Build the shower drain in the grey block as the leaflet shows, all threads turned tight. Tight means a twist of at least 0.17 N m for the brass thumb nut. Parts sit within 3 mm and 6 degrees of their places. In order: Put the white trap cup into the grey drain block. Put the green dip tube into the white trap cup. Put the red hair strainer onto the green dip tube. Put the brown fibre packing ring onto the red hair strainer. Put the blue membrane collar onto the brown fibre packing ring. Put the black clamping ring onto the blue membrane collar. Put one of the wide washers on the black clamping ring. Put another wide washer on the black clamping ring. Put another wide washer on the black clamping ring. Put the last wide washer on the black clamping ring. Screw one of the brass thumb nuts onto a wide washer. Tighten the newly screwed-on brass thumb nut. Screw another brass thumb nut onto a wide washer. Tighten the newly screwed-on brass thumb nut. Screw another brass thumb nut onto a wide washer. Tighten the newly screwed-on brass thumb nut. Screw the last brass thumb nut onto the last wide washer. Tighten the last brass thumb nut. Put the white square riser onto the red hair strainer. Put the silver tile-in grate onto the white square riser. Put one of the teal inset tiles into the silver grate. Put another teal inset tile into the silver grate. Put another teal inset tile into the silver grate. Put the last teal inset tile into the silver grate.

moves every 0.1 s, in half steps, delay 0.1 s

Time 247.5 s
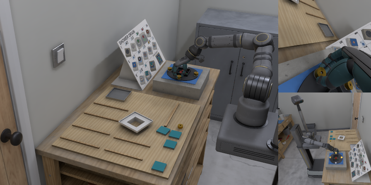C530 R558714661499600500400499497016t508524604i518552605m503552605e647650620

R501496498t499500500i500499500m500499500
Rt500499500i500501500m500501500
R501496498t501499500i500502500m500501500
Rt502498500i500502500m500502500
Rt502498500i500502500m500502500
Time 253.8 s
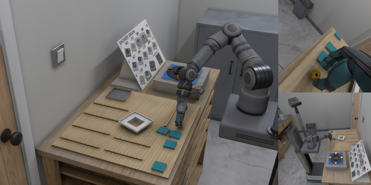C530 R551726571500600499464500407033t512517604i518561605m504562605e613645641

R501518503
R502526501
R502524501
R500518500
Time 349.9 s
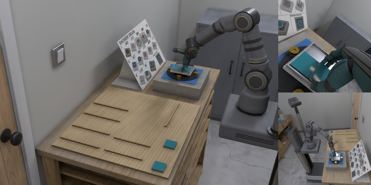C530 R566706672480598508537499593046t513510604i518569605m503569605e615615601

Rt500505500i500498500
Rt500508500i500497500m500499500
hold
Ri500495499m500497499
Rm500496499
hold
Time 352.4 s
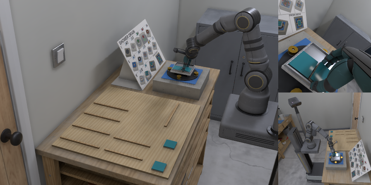C530 R567706672480598508537499593048t513509605i518569605m503569605e616615600

R500500500t500497500
Rt500499500m500502500
Ri500501500
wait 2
R499492502t500497500i500504500m500503500
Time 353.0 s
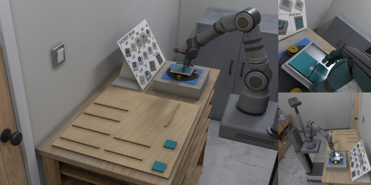C530 R567706672480598508537499593054t513506605i518572605m503572605e616615600

R500484500
R500476500
R500472500i500501500
R499470493
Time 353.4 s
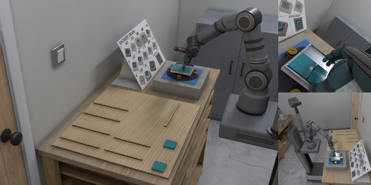C530 R567703672480598508536499593060t513503605i518576605m503575605e617614600

R495472481
R488480452499500497500
R480494424
R473506398497502497500
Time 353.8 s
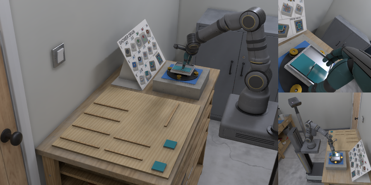C530 R566699668481598508536499593060t513503605i518576605m503575605e620613597

R471518384498502495500
R471522377498500495500
R470524375498500495500
R470524375498500495500
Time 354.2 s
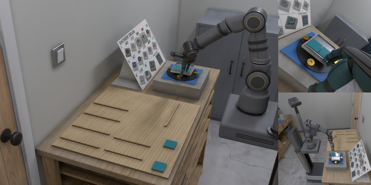C530 R561702646483598508537499593060t513503605i518576605m503575605e621612593

R470524375496500494500
R469526377497500492500
R468524376497500492500
R468524376497500492500
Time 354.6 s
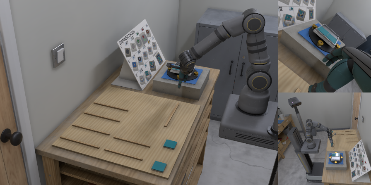C530 R556706624487599507537498593060t513503605i518576605m503575605e618613590

R470524375496500494500
R470524375496500494500
R470524375496500494500
R468524374497500492500
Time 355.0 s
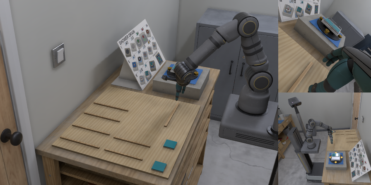C530 R552710605490599506537498593060t513503605i518576605m503575605e610615587

R470526375
R470526375496500494500
R469524377496500494500
R469524377496500494500
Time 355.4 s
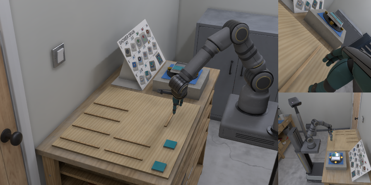C530 R546715580495600504537498593060t513503605i518576605m503575605e599621581

R469524377498500495500e441560454
R470526375498500495500
R471526377
R474528387497500497500
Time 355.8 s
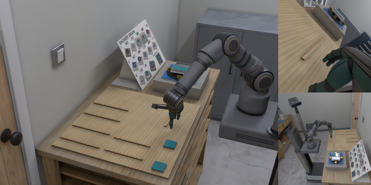C530 R541719558499600503537497593060t513503605i518576605m503575605e589631573

R476528401
R484530430
R489528459498500499500
R494518482
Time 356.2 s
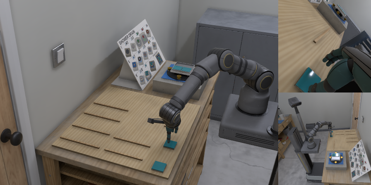C530 R538724542500600503537497593060t513503605i518576605m503575605e583644563

R498508495
hold
hold
hold
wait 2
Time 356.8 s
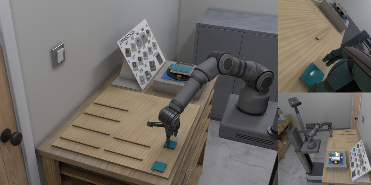C530 R537726540501600502537498593060t513503605i518576605m503575605e583647561

R498496504
hold
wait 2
R499510497500502500500
R498520495
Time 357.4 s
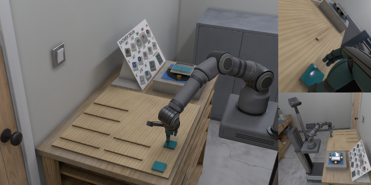C530 R537726540501600502537498593060t513503605i518576605m503575605e583646561

R497530497
R498528499
R499520502
hold
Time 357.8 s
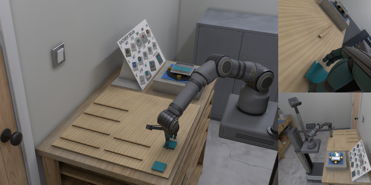C530 R537730540501600502538498592060t513503605i518576605m503575605e582650560

hold
hold
Rt500502500i500496500m500497500
Rt500504500i500494500m500495500
Ri500494500
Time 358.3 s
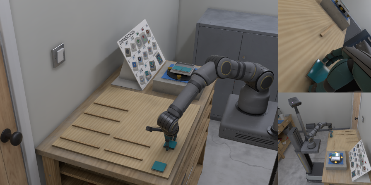C530 R537731540501600502538498592058t513504605i518574605m503574605e581650560

Rt499504500i500494500m500495500
Rt499504500i500495500m500495500
Ri500495500m500495500
Rt500504500i500495500m500495500
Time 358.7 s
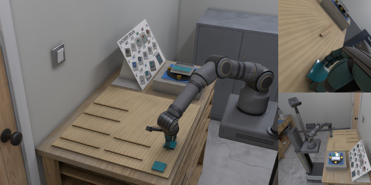C530 R537731540501600502538498592047t513508605i518567605m503568605e581650560

Rt500499500i500500501m500499500
Rt500504500i500498500
Rt501507499i500497499m500499499
Ri500496499
Rt500507499i500495499m500497499
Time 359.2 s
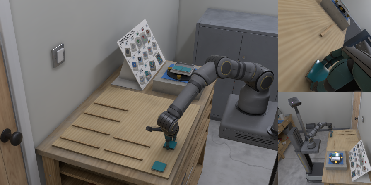C530 R537731539501600502538498592045t513509605i518566605m503567605e581650560

Rt500507500m500496500
hold
hold
R502496501
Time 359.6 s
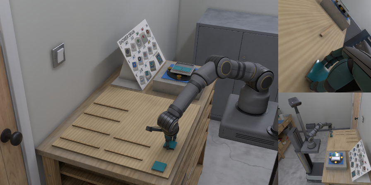C530 R537731540501600502538498592045t513509605i518565605m503566605e581650560

R502492501
R499484502
R499478502
R499474502
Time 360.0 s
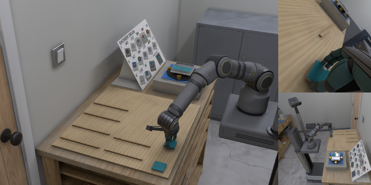C530 R537730539501600502538498593045t513509605i518565605m503566606e582650560

R501478503
R501484503
hold
hold
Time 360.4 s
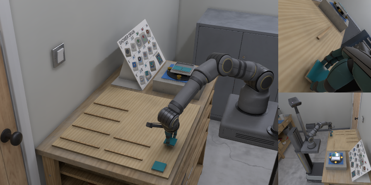C530 R537727540501600502538498593045t513509605i518565605m503566606e582648561

hold
B501499500
B507494501
B516485502
B522479502
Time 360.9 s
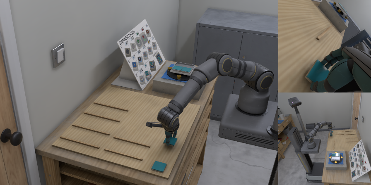C530 R536726540500600503538498593045t513509605i518565605m503566606e582648562

B520481501
B511490501
hold
hold
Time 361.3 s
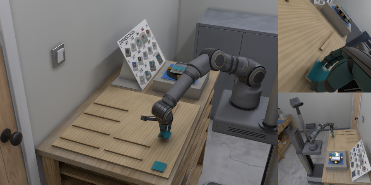C530 R531726550501600502537498593045t513509605i518565605m503566606e577648571

hold
hold
R501488507
R502478510500502500500
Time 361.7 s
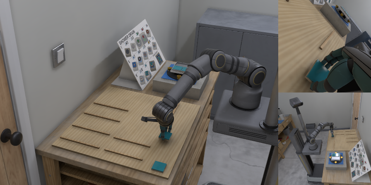C530 R532726549501600502537498593045t513509605i518565605m503566606e577648571

R507470529500506500500
R512468553498512499500
R519468582497520501500
R524470606497528501500
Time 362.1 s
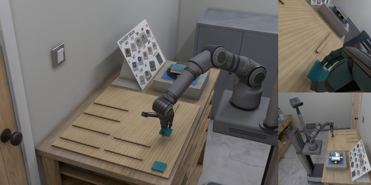C530 R533722553501600502540498592045t513509605i518565605m503566606e579643573

R529472621497534501500
R530474628497538501500
R531474631497540501500
R531474631497542501500
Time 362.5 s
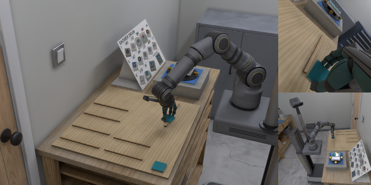C530 R537718572500600500556500583045t513509605i518565605m503566606e583632584

R532474629497544503500
R531476626497544503500e532468557
R531476622498544504500
R528478618499544502500
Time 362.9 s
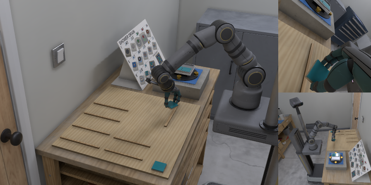C530 R542713595498600498576503565045t513509605i518565605m503566606e589625594

R529476617498546504500
R529478617498546504500
R529478617498544504500
R529478617498544504500
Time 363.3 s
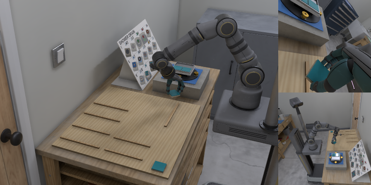C530 R547710615495600498590506542045t513509605i518565605m503566606e594621602

R529478617498544504500
R528476618500544504500
R530476619501544503500
R529476621501546503500
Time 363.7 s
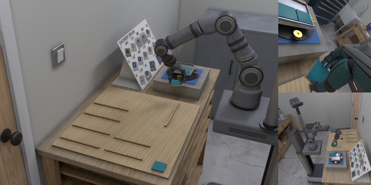C530 R551706635492600499598508517045t513509605i518565605m503566606e596621608

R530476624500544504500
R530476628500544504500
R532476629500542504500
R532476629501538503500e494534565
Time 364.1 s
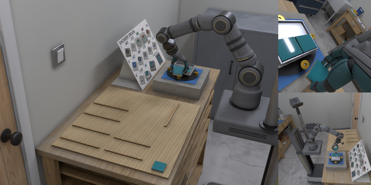C530 R555702654490600501599510493045t513509605i518565605m503566606e595623616

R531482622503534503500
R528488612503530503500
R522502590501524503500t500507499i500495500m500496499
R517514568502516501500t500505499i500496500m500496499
